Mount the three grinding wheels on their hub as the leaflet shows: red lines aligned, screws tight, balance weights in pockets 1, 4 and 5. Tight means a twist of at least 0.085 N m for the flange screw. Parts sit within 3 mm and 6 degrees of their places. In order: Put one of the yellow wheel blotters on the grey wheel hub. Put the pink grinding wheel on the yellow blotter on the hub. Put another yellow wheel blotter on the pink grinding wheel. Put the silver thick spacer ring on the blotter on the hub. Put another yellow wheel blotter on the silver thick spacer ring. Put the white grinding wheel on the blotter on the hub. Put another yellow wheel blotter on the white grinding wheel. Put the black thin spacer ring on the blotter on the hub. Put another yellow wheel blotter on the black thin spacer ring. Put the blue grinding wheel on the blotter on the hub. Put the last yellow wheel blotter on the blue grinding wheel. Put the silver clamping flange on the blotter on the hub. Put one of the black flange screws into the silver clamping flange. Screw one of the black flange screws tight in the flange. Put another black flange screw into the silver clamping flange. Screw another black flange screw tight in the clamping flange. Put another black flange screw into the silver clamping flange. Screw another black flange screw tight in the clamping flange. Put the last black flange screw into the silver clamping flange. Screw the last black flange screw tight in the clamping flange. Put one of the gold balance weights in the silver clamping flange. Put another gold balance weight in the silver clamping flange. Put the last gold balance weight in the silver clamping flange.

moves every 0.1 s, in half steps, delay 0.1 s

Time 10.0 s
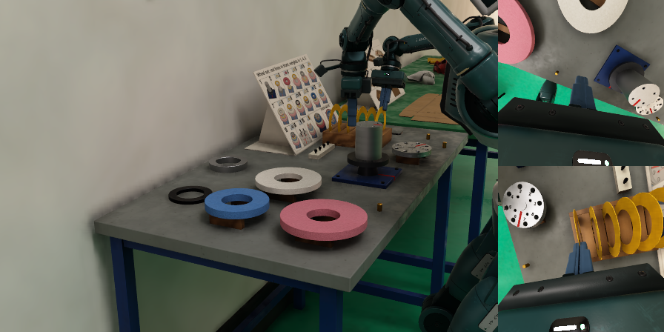C518 R609622774479591463413500549000e676555745 L563601651500600500529500596000e573510585

R496430485495504495500
R492430467485510490500
R486440440472518484500e492490501
R479450416461526477500
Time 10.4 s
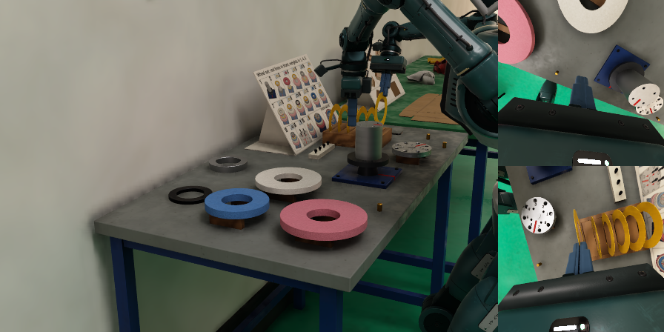C518 R609608770481590460415505552000e677551745 L563601651500600500529500596000e573510585

R475460398451532471500
R472466391448534469500
R469472387446534468500
R469478389446534468500e500502500
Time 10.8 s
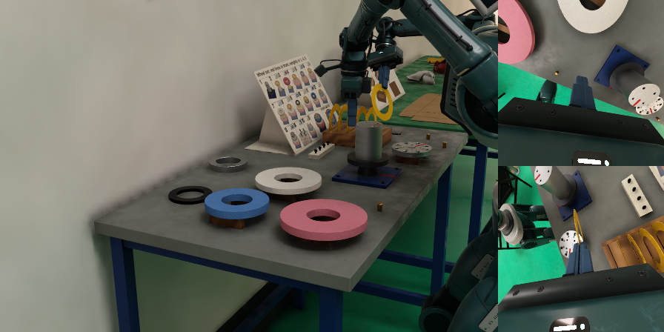C518 R604599751486576437432539562000e675551745 L563601651500600500529500596000e573510585

R467482389446536468500e502494498
R467488389448536469500
R466498393448536469500
R463508398446536468500
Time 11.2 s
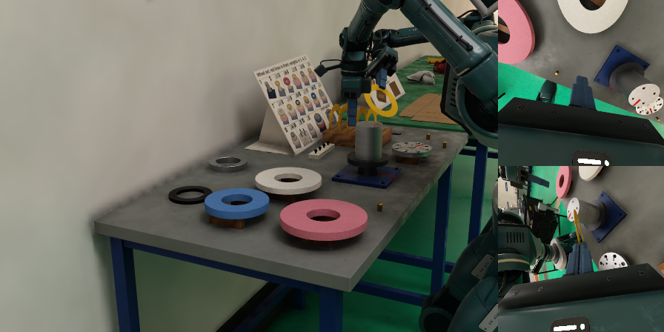C518 R597595727483552416460574554000e675551745 L563601651500600500529500596000e573510585

R464522406446538468500
R467534413447536471500
R471544428455532474500
R477550446464526479500
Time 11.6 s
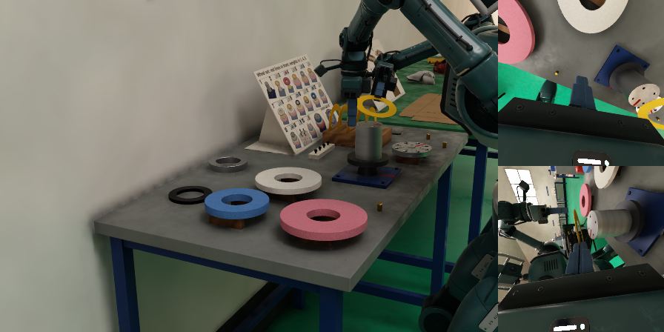C518 R591598707469523408491596527000e675554745 L563601651500600500529500596000e573510585

R486544470480518487500
R494530487491508495500
R499516496
hold
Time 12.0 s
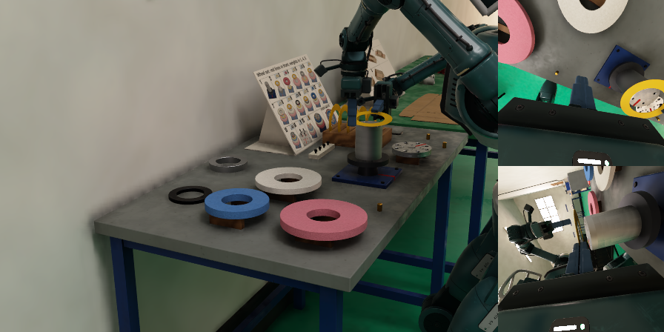C518 R587606699459511409504599510000e675562746 L563601651500600500529500596000e573510585

hold
hold
R498502502
R496504503
R496508503
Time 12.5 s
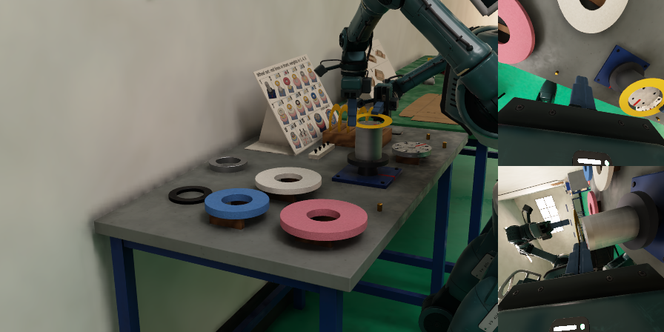C518 R587607699459511409504599510000e675563746 L563601651500600500529500596000e573510585

R497510504
R499508504
R499506504
R500504502498502500500
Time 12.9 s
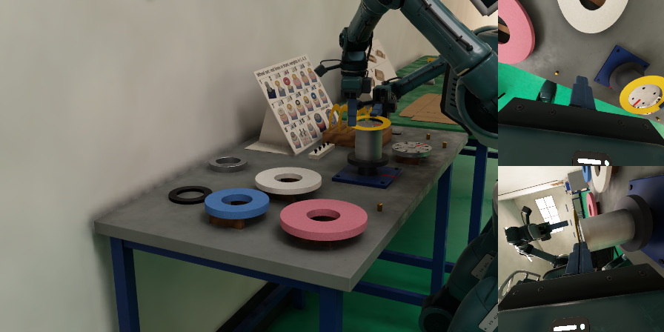C518 R587609700460511409504599510000e675566746 L563601651500600500529500596000e573510585

R502504502
R502506502496500501500
R500510502494500503500
R500512502492500503500
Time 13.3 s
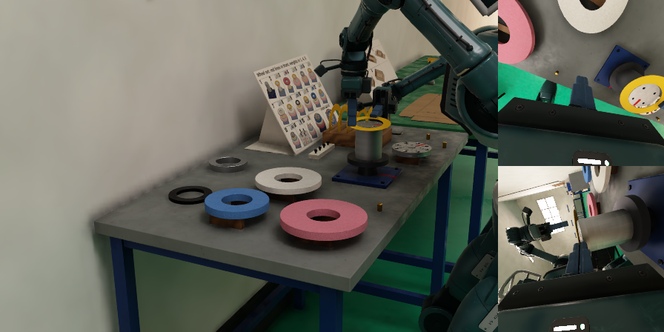C518 R587610700459509409503600508000e675567746 L563601651500600500529500596000e573510585

R500512500492500503500
R500510500492500503500
R500508500494500503500
hold
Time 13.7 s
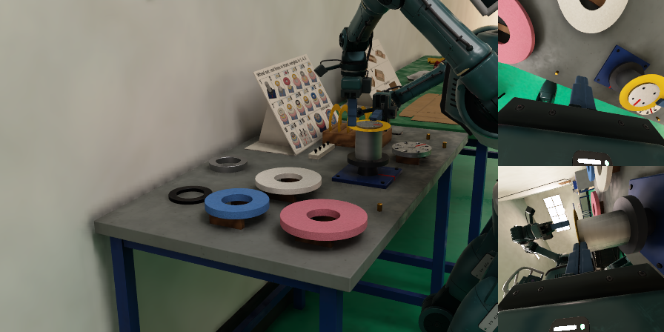C518 R587612700459502409501600502000e674573746 L563601651500600500529500596000e573510585

hold
hold
R500510500
R500520500
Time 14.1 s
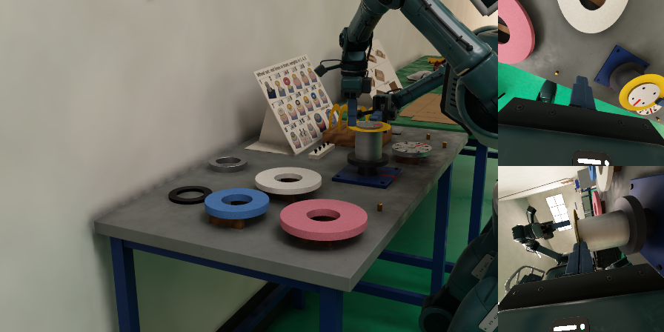C518 R587613700459501409500600501000e674574746 L563601651500600500529500596000e573510585

R500536500
R498546500
R498542500
R500530500
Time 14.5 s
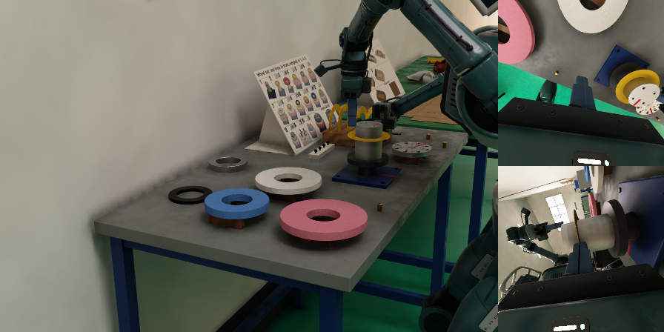C518 R587621700459500409500600500000e674581745 L563601651500600500529500596000e573510585

hold
R500504500
R500500500
hold
R500500500500500500510
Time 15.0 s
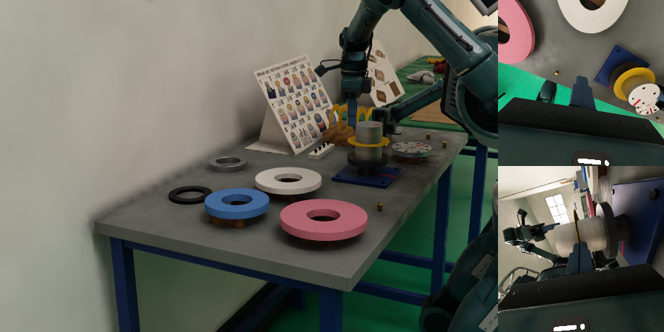C518 R587623700459501409500600501000e674584744 L563601651500600500529500596000e573510585

R500500500502500498508 L499502496
R500502500506500497500 L495504489
R500504500515500494500 L491506481500502500500
R500512500523500491500 L486508470e496494481
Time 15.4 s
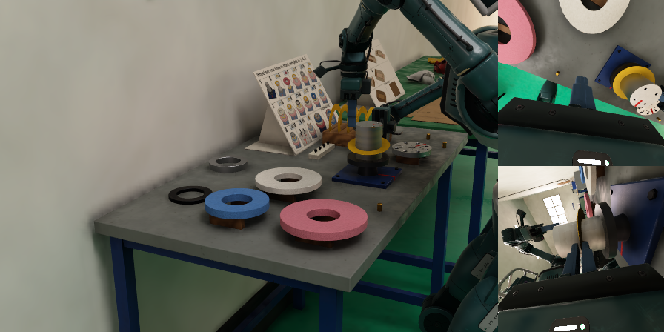C518 R587624700459504409502600504007e674583744 L563602650500600500530500596000e572510585

R500520500530500486500 L483512459500504500500
R500528500532500484500 L480514455
R500530500534500484500 L476516450500504500500
R501528504534502484500 L476518450500504498500
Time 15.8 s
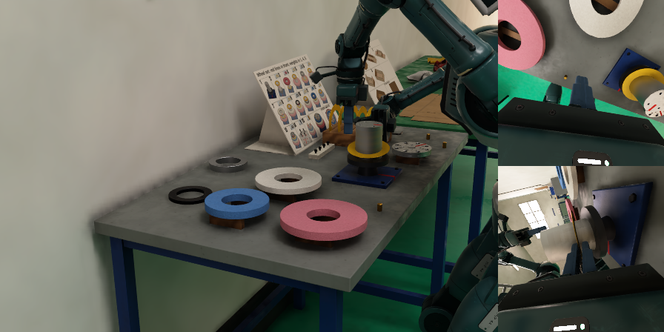C518 R587628700461528412511596525007e674577745 L559604641500600500532500595000e571509579

R506518515530502486500 L477518448500504498500e478510453
R511506526524500489500 L477516448500504500500e473518446
R512478528519500491500 L477516448e471524444
R511448522517500492500 L478516451500504500500e472528442
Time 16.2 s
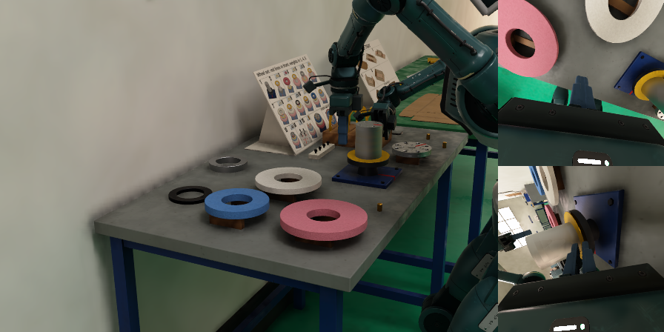C518 R588631703464548420520588544007e674570746 L554608630500600501535499594000e566511569

R506420513517500492500 L479518449e474530440
R501404504517502490500 L476518450500504500500e476532440
R499398496519502491500 L477516448500504500500e478534441
R497410490517502490500 L478514453e483532443
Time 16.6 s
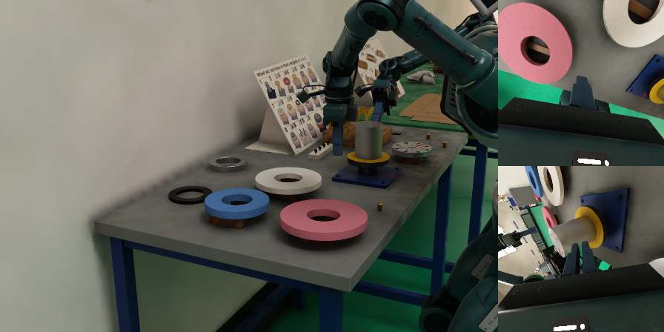C518 R589614706466561428526580555007e676553745 L549611620501600501537499593000e561518557

R499444492e509474491 L486510470500502500500e491522464
R500480498502500498500e510520501
Re513540506
Re509540505
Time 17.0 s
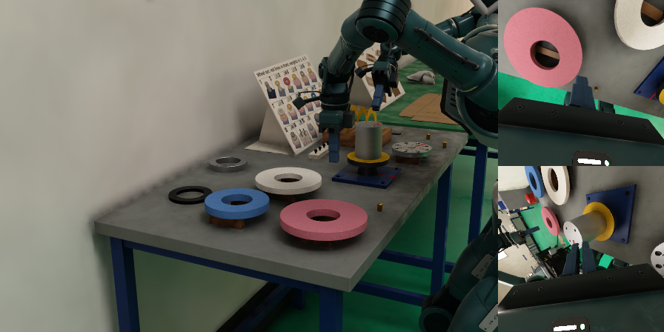C518 R589604705468566432529575560007e679546743 L547613615501600501538498592000e559522549

Re505536505
Re503532504
hold
Re502524502
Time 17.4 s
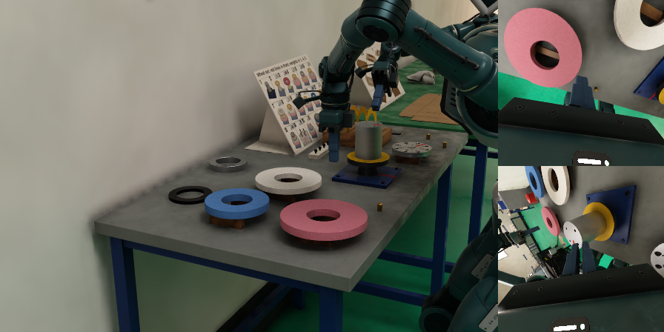C518 R589604705468566432528575560007e680553744 L547613615501600501538499592000e559522549

hold
Re500520502
hold
R500500500500500500493e502518502
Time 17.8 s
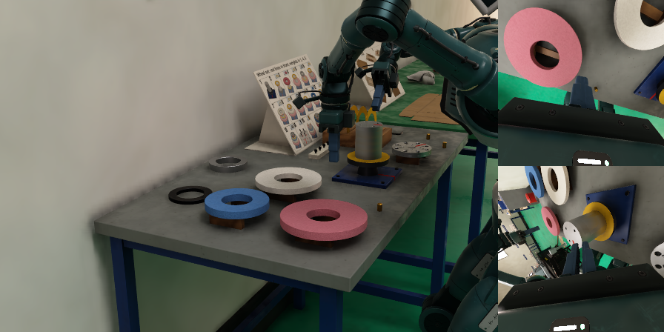C518 R589604705469566432528575560007e681557744 L547613615501600501538499592000e559522549

R495488489504502497500 L494504487e498512484
R488464470513502494500 L484510468500502500500e493528459
R479458449517502490500 L478516451500504498500e492540442
R471466432517502490500 L477518448502504498500e494542439
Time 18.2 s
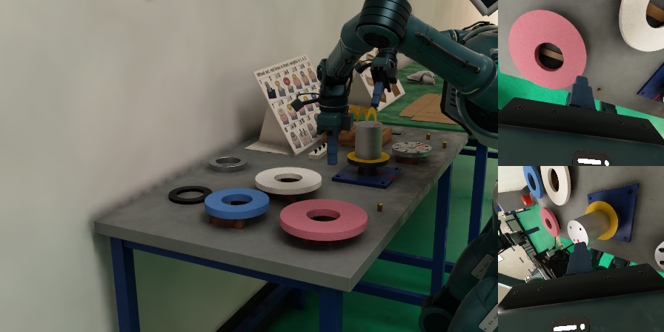C518 R587600701470571436531570564000e680560745 L545614611501600501539498592000e558525545

R465482419517502490500 L476518450502504500500e498542439
R462494410517502490500 L476518450500504500500e500546443
R459502402519502491500 L477518448500504500500e504548444
R455504399519502491500 L477518448500504500500e507546446
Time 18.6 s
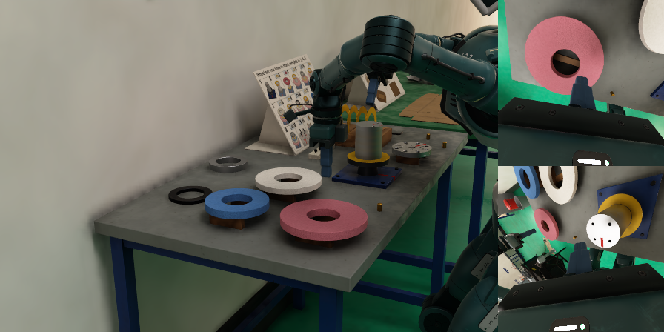C518 R580596683475581447536559572000e661570748 L540618600501600502542497591000e557534532

R457502399517502490500 L477516448500504500500e510538453
R457502399517502490500 L476516450500504500500e512534457
R459506402517502490500 L476516450e514536457
R459508402517502490500e366478432 L476518450500504500500e516534460
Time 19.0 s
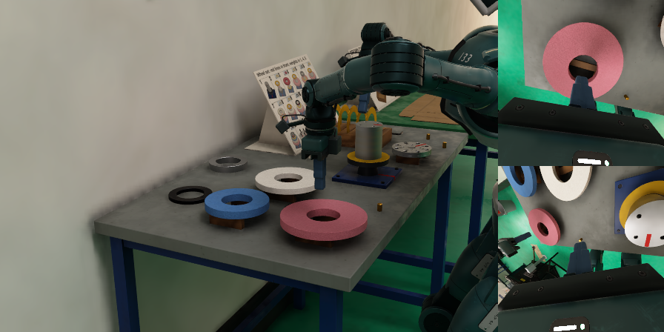C518 R571597662480589459541545579000e628576742 L535621589501600502544497590000e559542522

R460518406519502491500e381470425 L476518450e517524466
R464528410519502491500e396476419 L477516448500504500500
R467542417517502490500 L478516451
R466552423517502490500 L476516450500504500500e518530468
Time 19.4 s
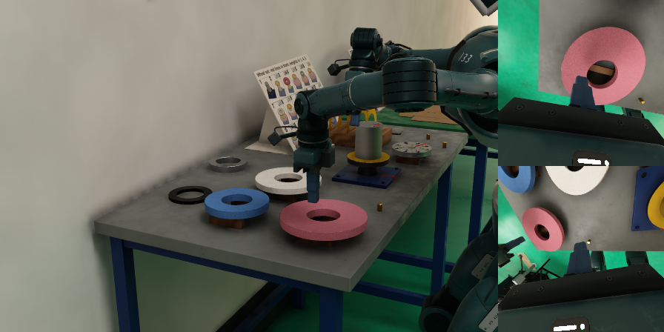C518 R563602643486595472545531584000e602572726 L530625578501600503546497589000e563548514

R467564427517502492500 L478518455
R471576430517502492500 L481520459500502500500
R473582434517502490500 L486522470500502500500
R472582438517502490500 L489522476
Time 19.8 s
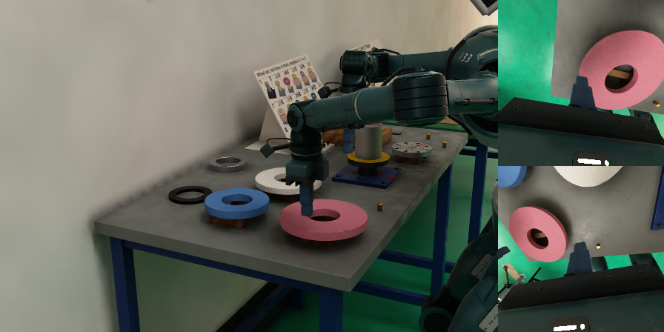C518 R557616627493599486547516587000e588573708 L525629569502600503548497588000e566553509

R475578444515502492500 L492522483500502500500
R482574455513500496500 L495518491
R488558472506500497500 L499514496
R494540487502500498500 L500508500
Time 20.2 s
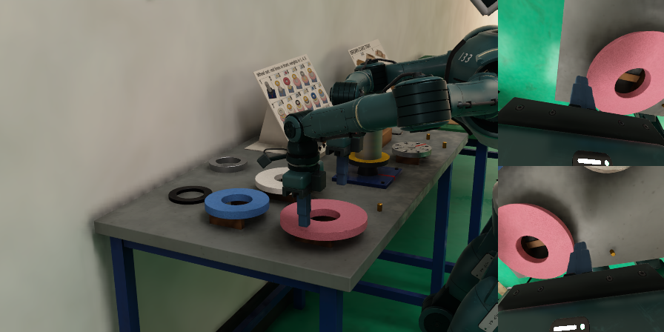C518 R553632617498600497548504587000e582578690 L524633566502600503549497587000e567555508

R498520498 L500504500
R500508500
hold
hold
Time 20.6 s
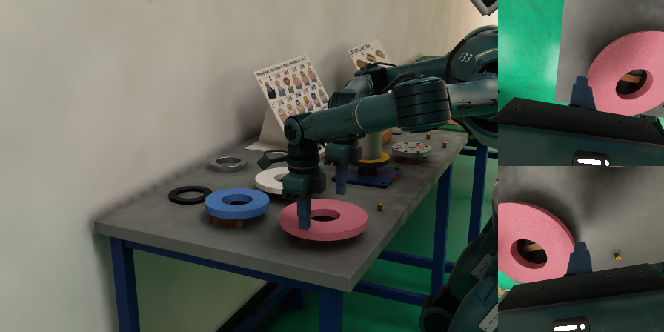C518 R552635616498600497549503587000e582580687 L524634566502600503549497587000e567555508

hold
R502502500 L500502502
R502504498 L498506502
R503506496 L498510502
R503508496 L498510502
R503510494 L500512502
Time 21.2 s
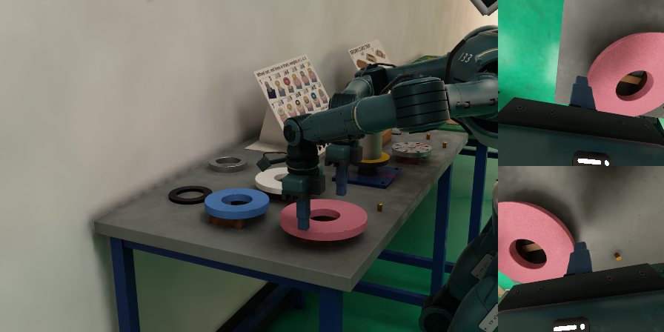C518 R552636615498600497549503587000e582581687 L524635566502600503549497587000e566556508

R503510494 L500512502
R501510496 L500512502
R498510498 L500510502
R498510498 L500512502
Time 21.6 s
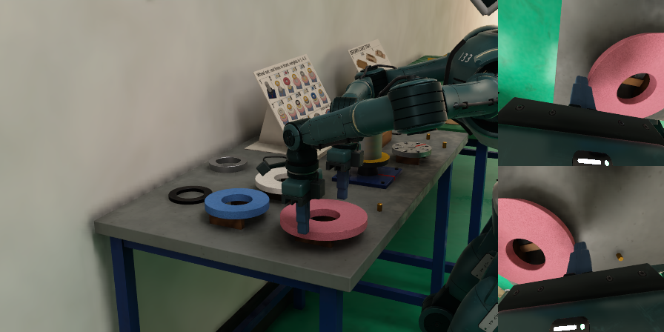C518 R553638614498600497549503587000e582582686 L524637567502600503549497587000e566556509

R500510498 L500512502
R500510500 L500512502
R500512500 L500510502
R500512500 L502512500
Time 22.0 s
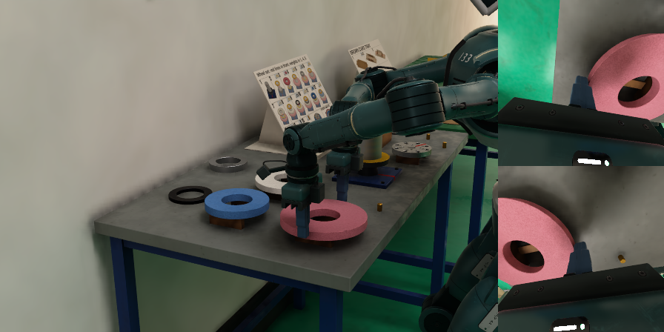C518 R553640614498600497549503587000e582583686 L524640567502600503549497587000e565557510

R498510498 L502510500
R498508498 L502508500
L500506502
hold
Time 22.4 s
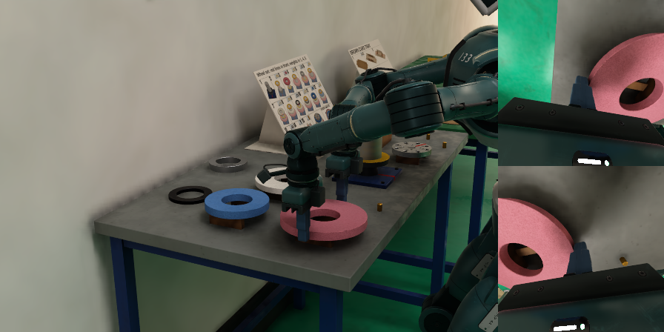C518 R552643614498600497549503587000e582584685 L524642567502600503549497587000e565558510

L500500500
hold
hold
hold
R495500493 L503500508
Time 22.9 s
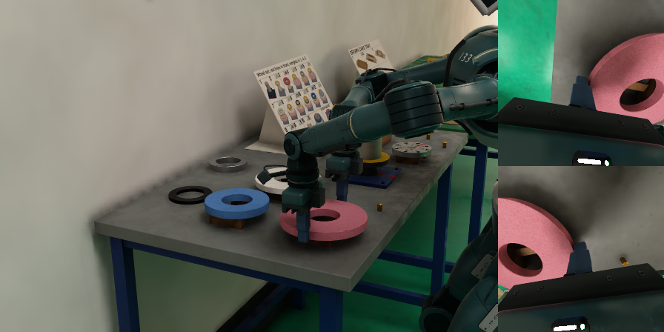C518 R553643614498600497549503587000e582584685 L524642567502600503549497587000e564558510

R492500485 L508500515
R489500478 L511500520
R486498472 L515498526
R486492472 L516492528
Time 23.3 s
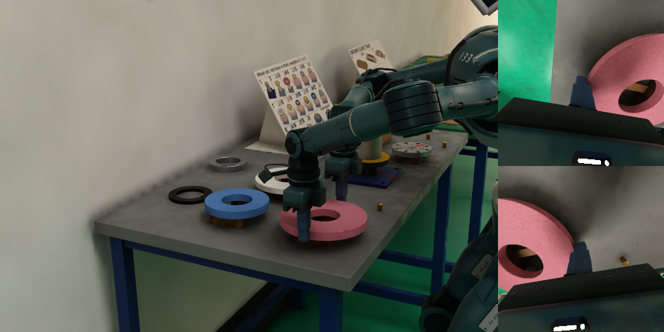C518 R552643614500600500549500587000e582584683 L524642568500600500548500588000e564558511

R487480474 L516480532
R494458485 L522460543
R504438499 L530440559e494474511
R512428516 L538430578e489466519
